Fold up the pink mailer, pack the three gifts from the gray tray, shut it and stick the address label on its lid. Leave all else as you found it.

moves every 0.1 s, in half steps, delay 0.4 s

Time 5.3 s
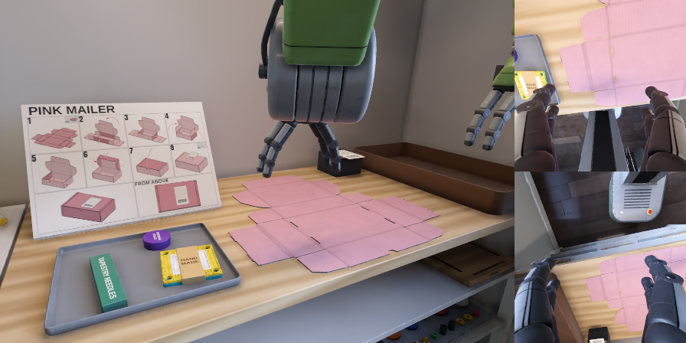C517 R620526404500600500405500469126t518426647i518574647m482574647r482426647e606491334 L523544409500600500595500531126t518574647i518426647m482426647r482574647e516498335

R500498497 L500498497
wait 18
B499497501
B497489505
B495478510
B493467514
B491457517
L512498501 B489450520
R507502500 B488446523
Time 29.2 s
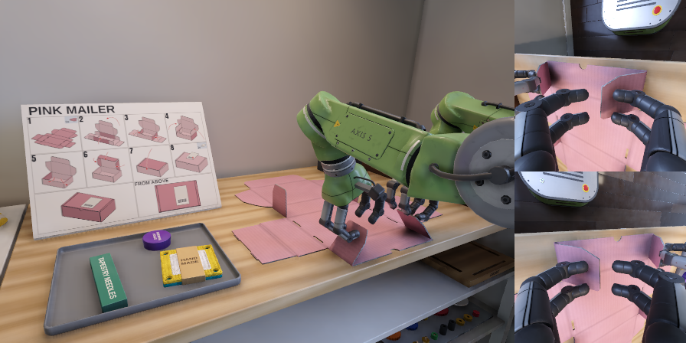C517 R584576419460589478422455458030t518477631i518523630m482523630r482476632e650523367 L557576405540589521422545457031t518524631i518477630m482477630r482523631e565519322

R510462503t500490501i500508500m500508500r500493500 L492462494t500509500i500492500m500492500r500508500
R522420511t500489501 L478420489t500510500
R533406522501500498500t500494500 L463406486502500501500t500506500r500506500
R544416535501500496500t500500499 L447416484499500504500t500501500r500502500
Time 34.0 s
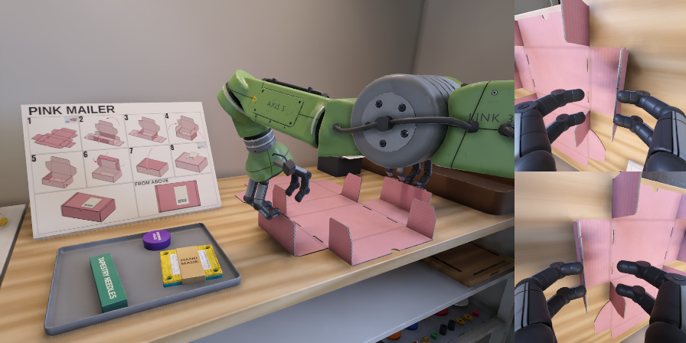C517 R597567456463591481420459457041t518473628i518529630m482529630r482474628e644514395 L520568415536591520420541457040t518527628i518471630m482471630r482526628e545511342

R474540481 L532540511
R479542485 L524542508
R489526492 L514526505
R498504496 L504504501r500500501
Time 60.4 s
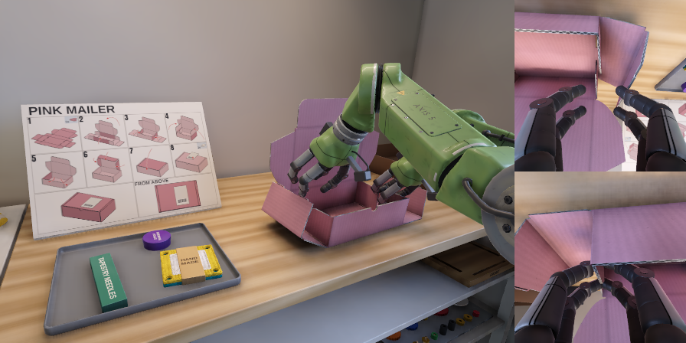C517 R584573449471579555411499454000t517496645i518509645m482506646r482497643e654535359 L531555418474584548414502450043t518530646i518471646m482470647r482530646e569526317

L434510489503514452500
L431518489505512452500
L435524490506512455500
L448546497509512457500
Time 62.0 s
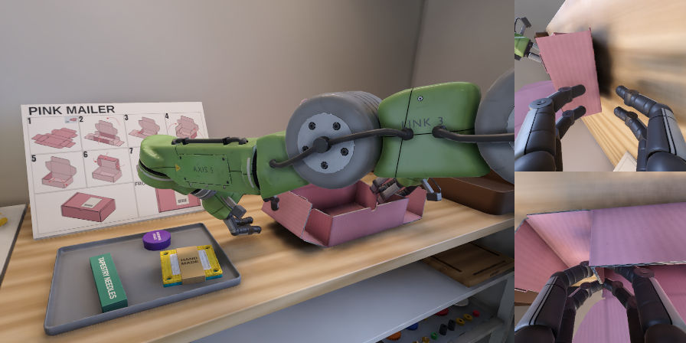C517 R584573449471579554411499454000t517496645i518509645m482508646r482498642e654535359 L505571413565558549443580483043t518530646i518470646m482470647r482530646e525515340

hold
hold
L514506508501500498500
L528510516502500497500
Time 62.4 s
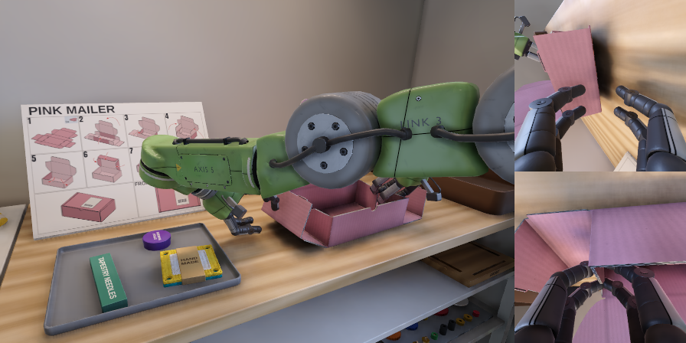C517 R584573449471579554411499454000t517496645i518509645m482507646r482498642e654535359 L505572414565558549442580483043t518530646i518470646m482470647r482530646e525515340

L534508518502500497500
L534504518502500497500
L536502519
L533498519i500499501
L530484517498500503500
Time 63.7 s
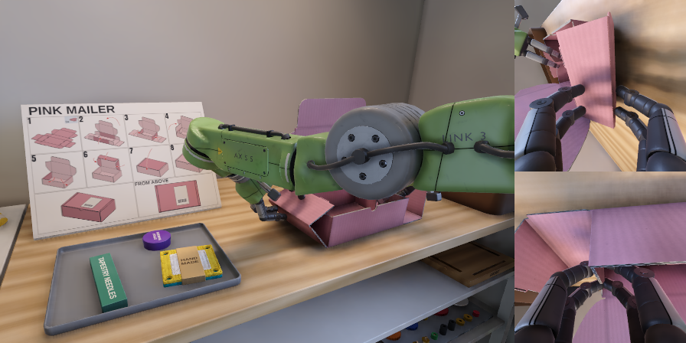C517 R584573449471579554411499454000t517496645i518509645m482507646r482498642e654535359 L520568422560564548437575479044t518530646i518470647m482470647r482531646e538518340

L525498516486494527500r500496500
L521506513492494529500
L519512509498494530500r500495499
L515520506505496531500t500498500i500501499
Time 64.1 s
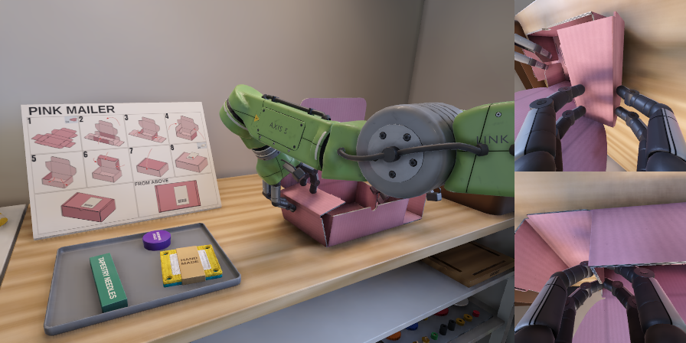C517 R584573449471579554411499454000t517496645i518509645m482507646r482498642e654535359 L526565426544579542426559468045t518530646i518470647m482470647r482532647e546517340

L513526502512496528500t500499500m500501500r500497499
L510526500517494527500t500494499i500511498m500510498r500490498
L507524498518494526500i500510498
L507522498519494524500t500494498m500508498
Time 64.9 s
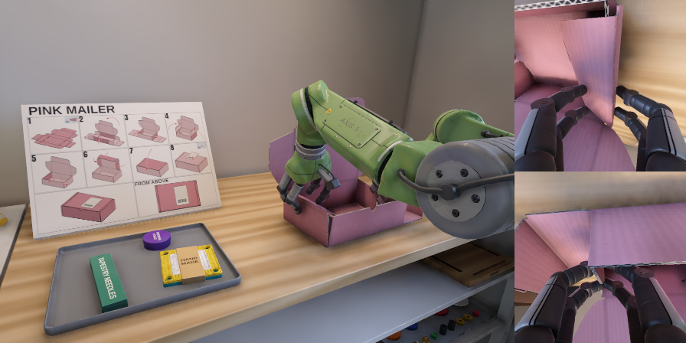C517 R584573449471579554411499454000t517496645i518509645m482508647r482499642e654535359 L531569429503588548412525460038t518528646i518475646m482477645r482528646e561526330

R502518497508494503500 L506522499519494524500m500507498r500487497
R502514497511492505500 L507516500512496514500t500496499i500502500m500501500r500493498
R504512498511494505500 L506512502505498504500t500499501i500498502m500496502r500496500
R503510500508496503500 Lt500500501i500497502m500494502r500499500
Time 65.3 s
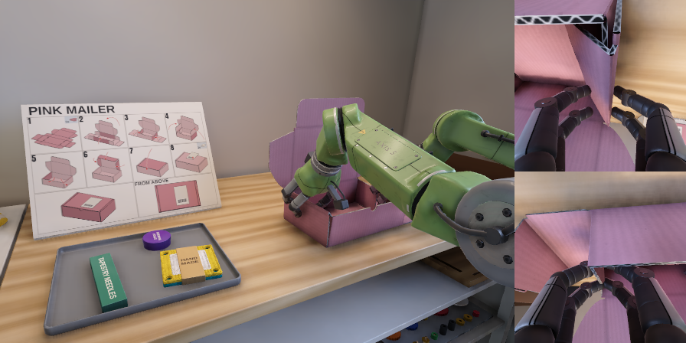C517 R584573449471578555411499454000t517496646i518509645m482508647r482499642e654535358 L530573428482577561410512458026t518523645i518481644m482484644r482522645e568533317

L503510500t500501501i500496502m500494502r500500501
Lm500495501r500501500
Lt500501500m500496501
Li500499500m500497501
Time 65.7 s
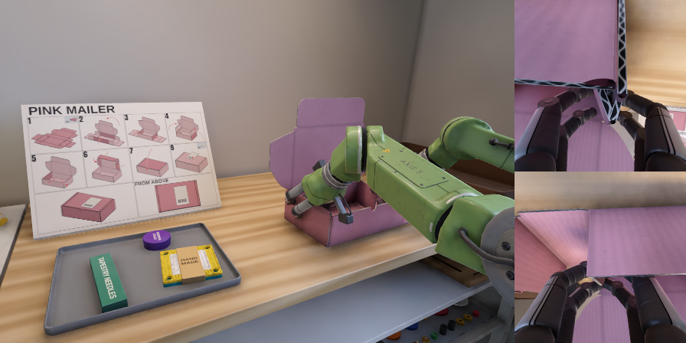C517 R584573449465572559414499450000t517496646i518509645m482508647r482498643e657536355 L531574429473570566411508456024t518522645i518482645m482486644r482521646e569535314

L500506500499500502500t500497499i500504499m500502500r500495499
R503508500502500501500 L497504500500498503500t500491497i500512496m500510496r500488496
Rt501513493i500481491m500477488 L497504500502496504500t500486495i500519492m500518493r500481493
R501508498503502500500 L497502500502496507500i500518493r500482494
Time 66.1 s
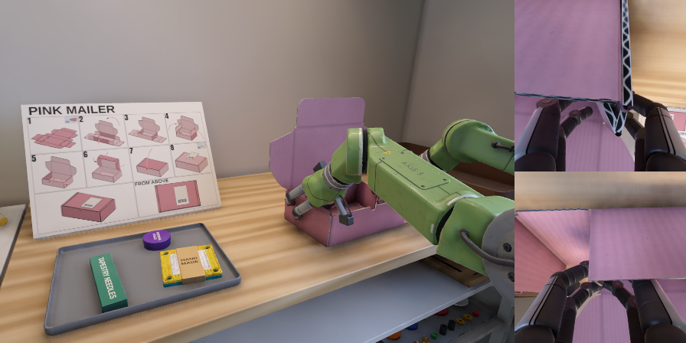C517 R584573449464572560414499449000t518496646i518509645m482508647r482498643e657536355 L531574429474570566410508456030t518524646i518478647m482480645r482523646e570535314

L497500500502498507500t500488496i500519493m500510496r500483494
R503508500502500501500 L497500500502498507500t500490497m500507498r500485495
L496500499502496507500
L494500501504496505500m500509496
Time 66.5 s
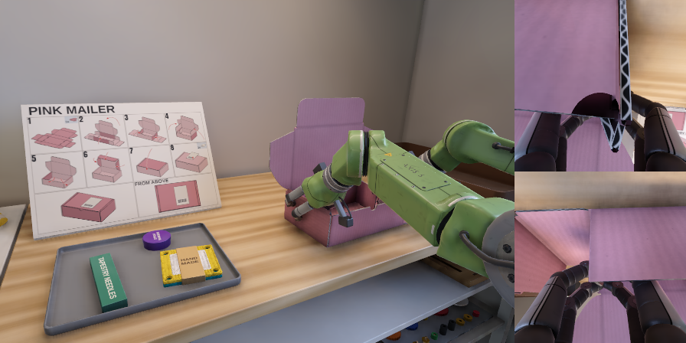C517 R584573449464571560414499449000t518496646i518509645m482508647r482499643e658537355 L530575429471569566411506455022t518520645i518482645m482489642r482519645e570535314

L493500500504496505500
L493500500502496507500
L494504498501496506500
L497510498
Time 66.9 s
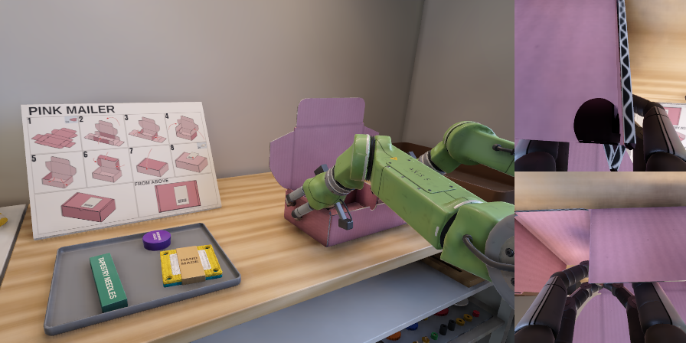C517 R584574449464571561413499450000t518496646i518509645m482508647r482498643e658537354 L529575429466567566412503452018t518516644i518482645m482491642r482516645e570536313

L497516498t500493498m500511495
L497522498
R502508497 L495528496
L495532496i500514496m500511495r500488496
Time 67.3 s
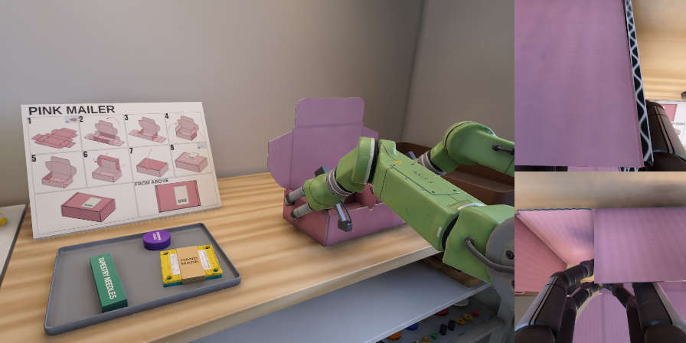C517 R584573449464571561413499450000t518496646i518509645m482508647r482498643e658537354 L528575429462565566413501450017t518516644i518483645m482491642r482515645e570536313

L496536495i500511497m500511495
L498540496t501493497i500511496m500507498r500487495
L498540496
hold
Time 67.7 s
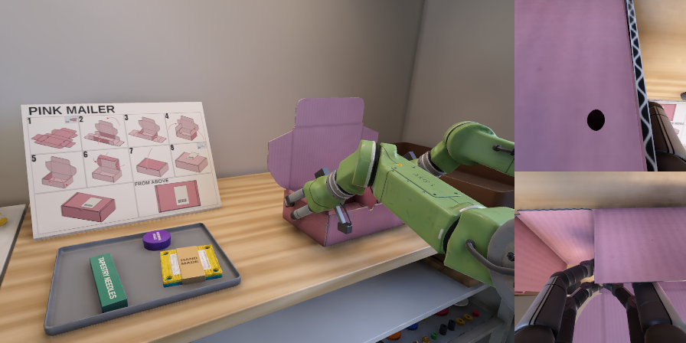C517 R584573449464570561413499450000t518496646i518509645m482508647r482498643e658537354 L528576429462564567413501450013t518516644i518487643m482492642r482515644e570536313

L496538495
hold
Lt500494498
Rt500510495i501485493m500482491r500512494
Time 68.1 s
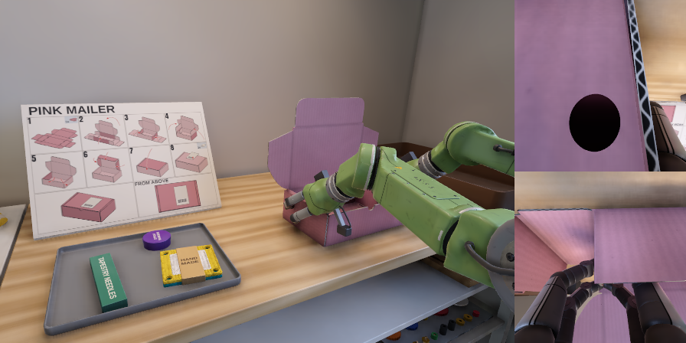C517 R584573449464570561413499450000t518496646i518509645m482508647r482498643e658537354 L528578429461564566414500449007t518515644i518492642m482492641r482514643e570537313

R501504498t500504498i500494498m500493497r500505498
R501500498t500499500i500501500m500501500r500499500
Ri500501500 L498538496
R500498500t500499500i500501500m500501500r500498500 L495544496503504500500
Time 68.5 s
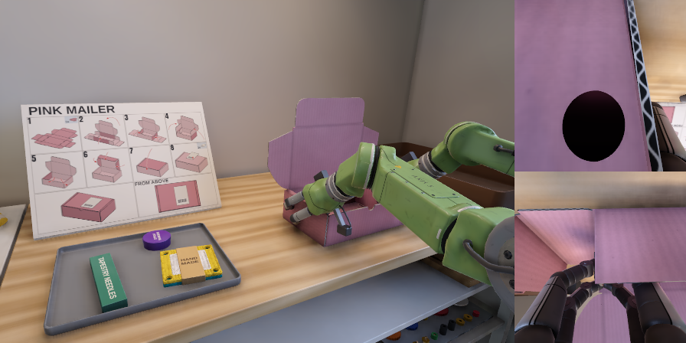C517 R584573449464570561413499450000t518496646i518509645m482508647r482498643e658537354 L528578429461565565414500449006t518514644i518492642m482492642r482513643e570537314

R499486502t500498499i500502499m500501499r500498500 L494548498503506500500
R498472503t500494500i500505500m500505500r500495501 L494552498
R496464505t501488500i500512500m500510499r500487502 L494554501
R495462506t501488501i500510501r500482503 L494554501504506501500
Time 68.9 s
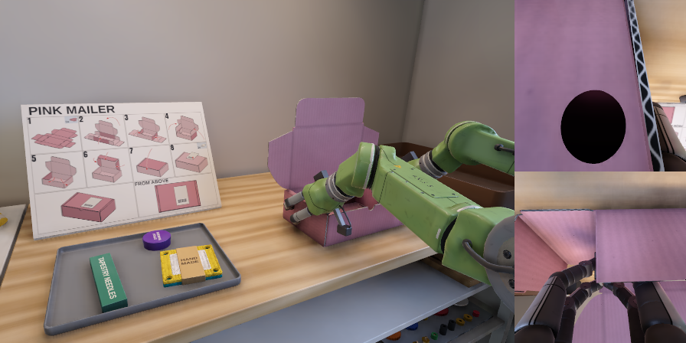C517 R584573448464570561413499450001t517494646i518511646m482510648r482497644e658537354 L528578429461565565414500449006t518514644i518493642m482492642r482513643e570537314

R495464504i500506501r500484502 L494550501
R495466504i500500501m500503500r500493501 L494550501506506502500
R495478506r500499500
Ri500499500
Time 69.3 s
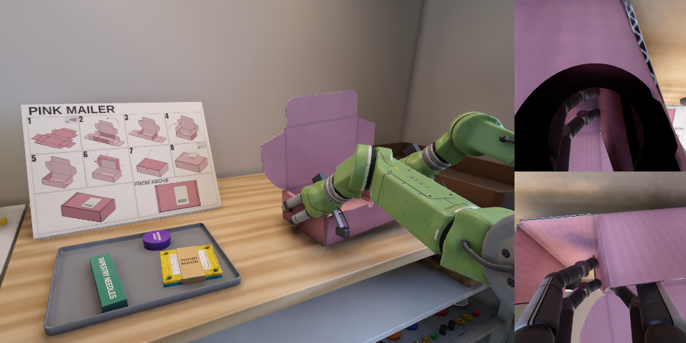C517 R585567448464570561413499450013t518487646i518516645m482515647r482492644e658536354 L527580429462566564414500449005t518514644i518493641m482495641r482515644e570537315

Rr500501500
hold
hold
hold
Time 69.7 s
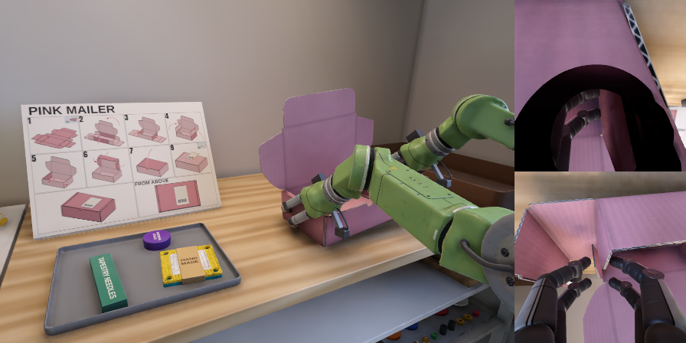C517 R585560448464570561413499450026t518479647i518521647m482521647r482478646e657534355 L527580429462567564413500450005t518514644i518493641m482495641r482516644e569537315

R495504506
R493506510
R492508511
hold
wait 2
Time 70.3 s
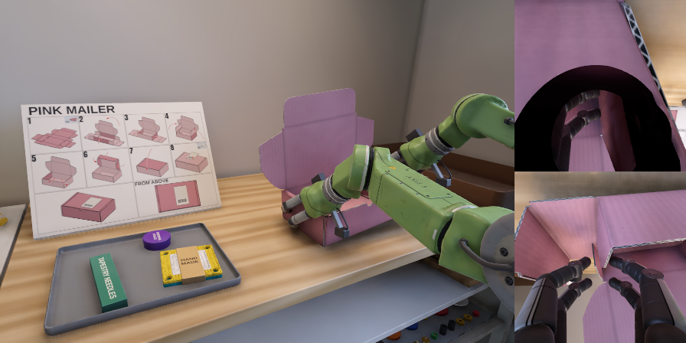C517 R585560448464570561413499450025t518479647i518521646m482521647r482479646e657534355 L527580429463567564413500450005t518514644i518493641m482495641r482516644e569537315

L494550501t500497499i500504499m500501500r500488496
L494552501t500498499i500501500m500498501r500490497
Lt500499500i500500501m500497502r500492498
Lt501500500i500499501m500496501r500493498
Li500498501m500497501r500494498
Lt500501500i500497502m500497501
Li500496502r500494499
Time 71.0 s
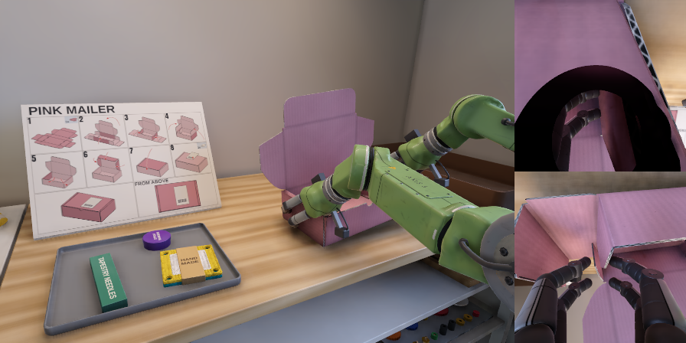C517 R584560449464570561413499450025t518479647i518521646m482521647r482479646e656534356 L527580429463567564413500450005t518514644i518493641m482494641r482516644e569537315

Lr500494499
L493548500m500499500
L493534500i500495503r500494498
L496518499m500499500
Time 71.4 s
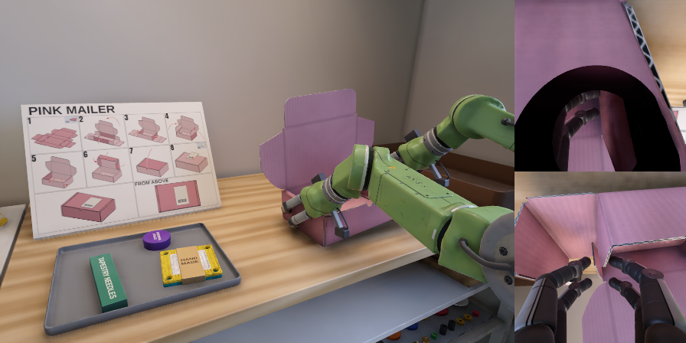C517 R584560449464570561413499450025t518479647i518521646m482521647r482479646e656534356 L528580429463567564413500451007t519516644i518494641m482490643r482518645e569537316

L497502500
L499488502
L500486503t500497500i500499502m500502500r500492498
Lt500498500i500501500m500501500r500496499
Lt500497500i500502500m500502500r500498500
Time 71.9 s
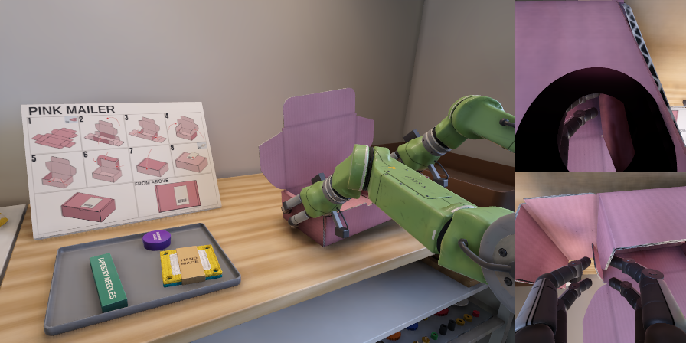C517 R584561450464571561413499450025t518479647i518521646m482521647r482479646e657534356 L527580429463567564413500451008t518516644i518492642m482489643r482517645e570537314

Lt500497499i500503499m500504499r500498500
Lt500496499
Li500504499m500504499r500496499
Lt500496499m500504499
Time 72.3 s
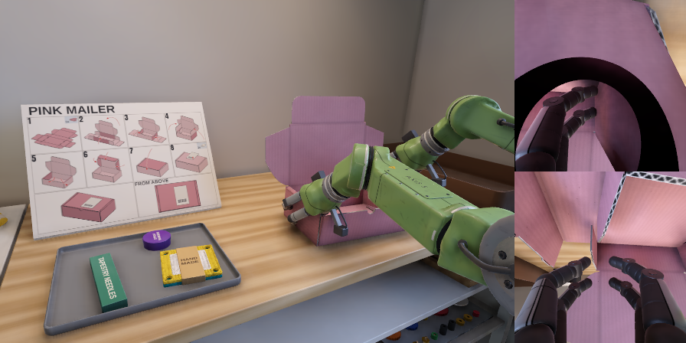C517 R583561450464571561413499450025t518479647i518521646m482521647r482479646e657534356 L527578430463565567413500452011t518516645i518489644m482488644r482513644e570537314

L500498497t500495499m500505499r500496499
hold
hold
Lm500505498
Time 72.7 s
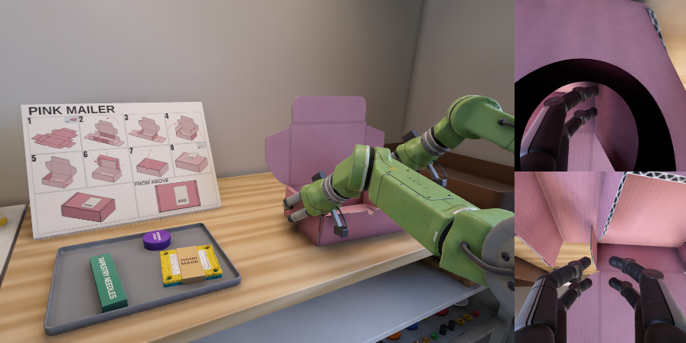C517 R583561450464571561413499450025t518479647i518521646m482521647r482479646e657534356 L527578430463564567412500452009t518515645i518491644m482489644r482512644e570537313

hold
Lt500498499i500501499m500503499r500498499
Lt500501500i500499500m500500501r500501500
Lm500499500
Lt500501500i500498500m500498500r500502500
Lt500501500i500498500m500498500r500502500
Lt500502500i500498500m500497500r500502500
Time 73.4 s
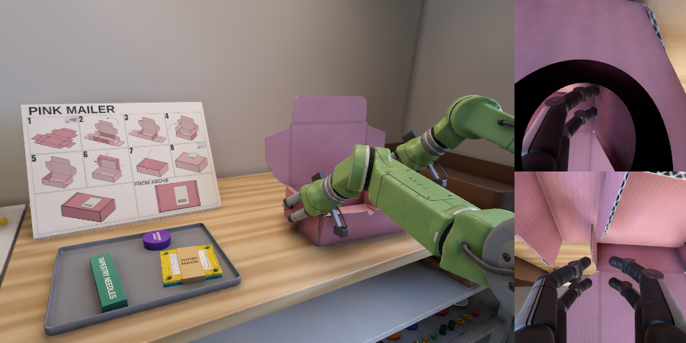C517 R583561450464571561413499450025t518479647i518521646m482521647r482479646e657534356 L527578430463564567412500452008t518515646i518491644m482489644r482512645e570537313

Lt500504500i500497500m500497500r500503500
Li500497500
hold
Lt500499500
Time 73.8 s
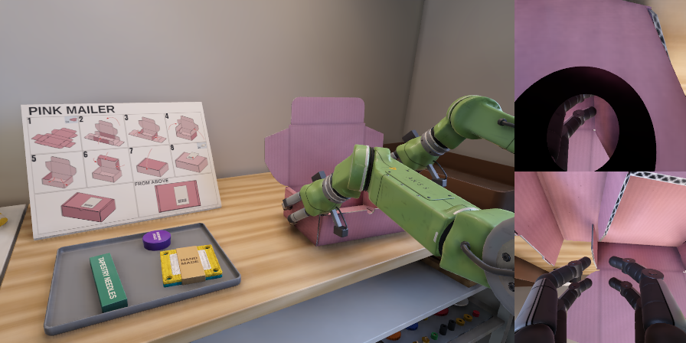C517 R583561450464571561413499450025t518479647i518521646m482521647r482479646e657534356 L527578430463564567412500452015t518518646i518487644m482486645r482515645e570537313

Li500501499
hold
L501492498i500502499
L501478498
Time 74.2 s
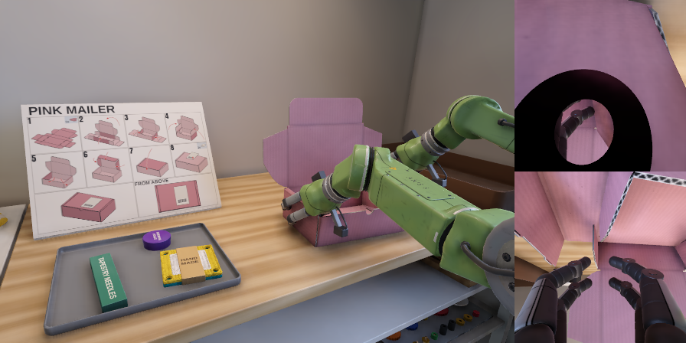C517 R583561450464571561413499450025t518479647i518521646m482521647r482479646e657534356 L527578430463564567412500452022t518521646i518484645m482484645r482517645e570537313

L501474498
L500486497i500503500
Lt500499499
Li500503499
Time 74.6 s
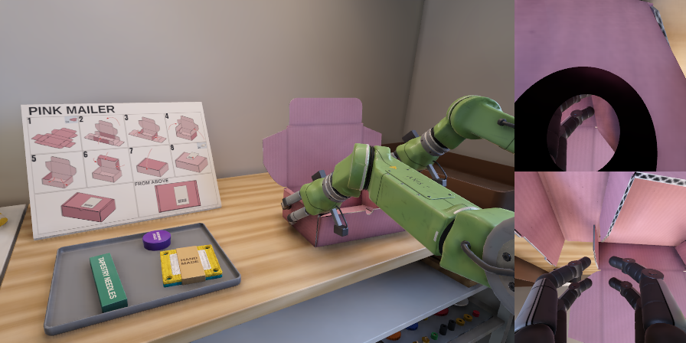C517 R583561450464571561413499450025t518479647i518521646m482521647r482479646e657534356 L527576430463564567412500452021t518521646i518484644m482484645r482518645e570536313

Lt500498499i500503499
Lt500501501i500496502m500502502r500498502
Lt500502501
Lm500503501r500497501
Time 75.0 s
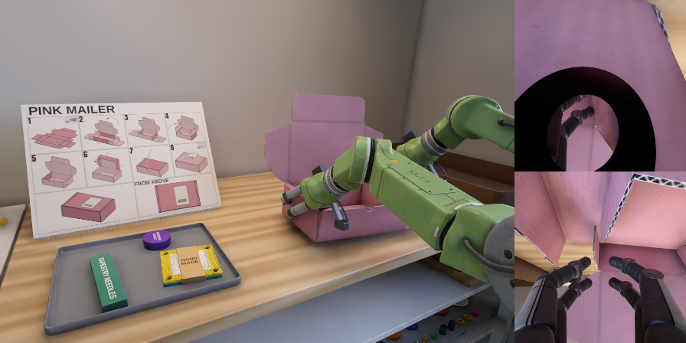C517 R583561450464571561413499450025t518479647i518521646m482521647r482479646e657534356 L527575429463564567412500452021t518521646i518484645m482484645r482518645e570536313

Lm500505500r500501500
Lm500506500
Lt500496499i500505499m500505498r500493498
Lt500490497i500513495m500512494r500483494
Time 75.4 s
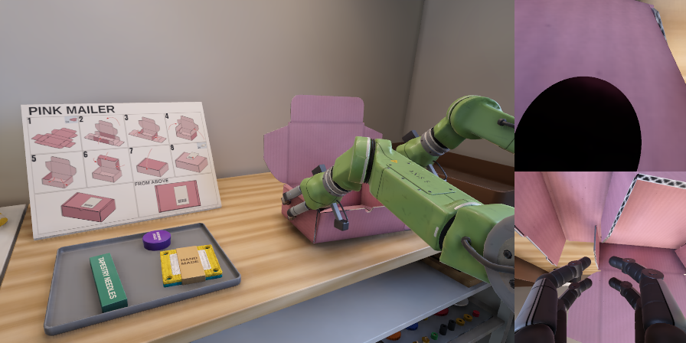C517 R583561450464571561413499450025t518479647i518521646m482521647r482479646e657534356 L527575429463564567412500452026t518523647i518480647m482485647r482518647e570536313

Lt500484495i500520492m500519490r500476490
L501500498t500487495i500518492m500521489r500479490
Li500511496m500522489r500483493
Lt500494497m500522489
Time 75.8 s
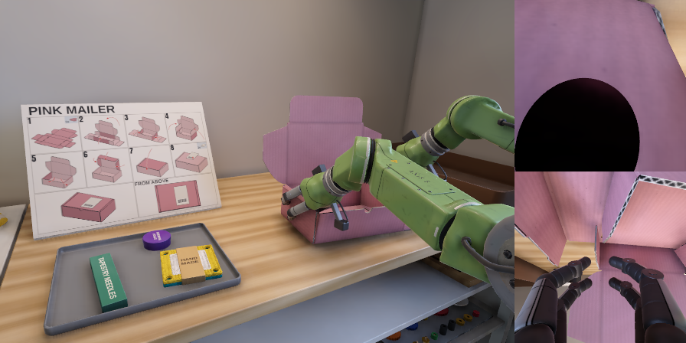C517 R583561450464571561413499450025t518479647i518521646m482521647r482479646e657534356 L527575429463564567412500452020t518520646i518484646m482488647r482515646e570536313

hold
L501500498r500484493
Lm500521489
L501500498
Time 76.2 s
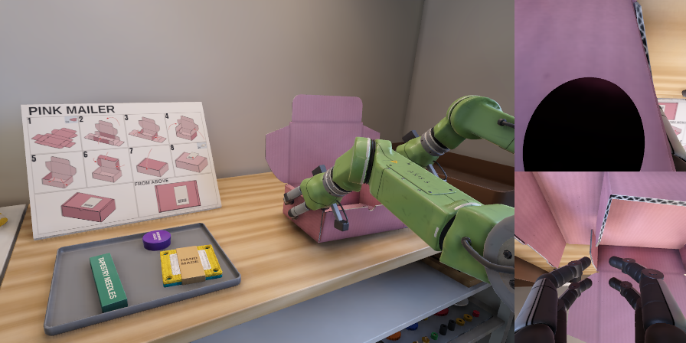C517 R583561450464571561413499450025t518479647i518521646m482521647r482479646e657534356 L527575429463564567412500452008t518514644i518490643m482489646r482510645e570536313

hold
L501504498
L501510498
L500514497t500496499i500506498m500518491r500487495
L500514497t500498500i500503499m500515493r500490496
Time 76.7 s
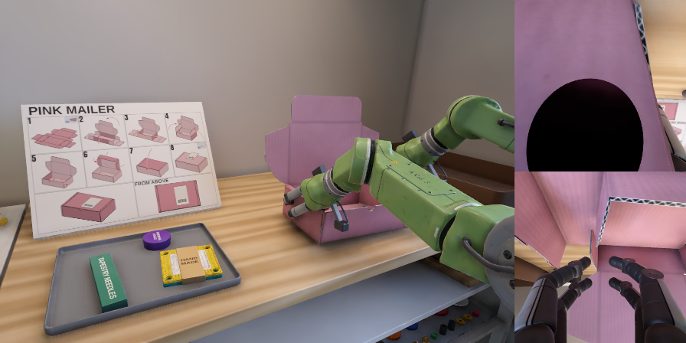C517 R583561450464571561413499450025t518479647i518521646m482521647r482479646e657534356 L527575429463564567412500452008t518514644i518491644m482490646r482511645e570536313

L500514497
L500520497t500497499i500505498m500517491r500487495
L500526497t500495498i500507497m500519490r500485494
L498532496t500493497i500509496m500520489r500483492
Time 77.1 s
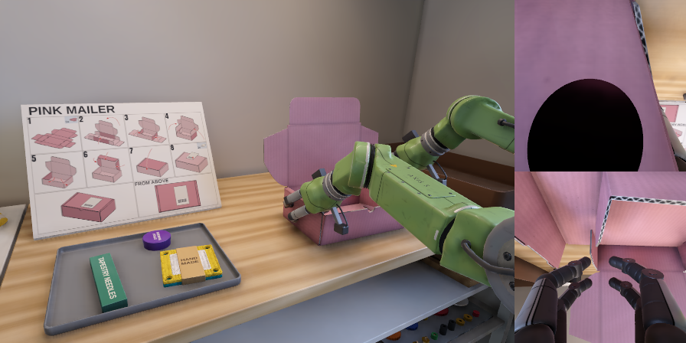C517 R583561450464571561413499450025t518479647i518521646m482521647r482479646e657534356 L527577429463564567412500452008t518514644i518490644m482490645r482511645e570537313

L498534496i500510495m500517492
L499534494t500493497
hold
hold
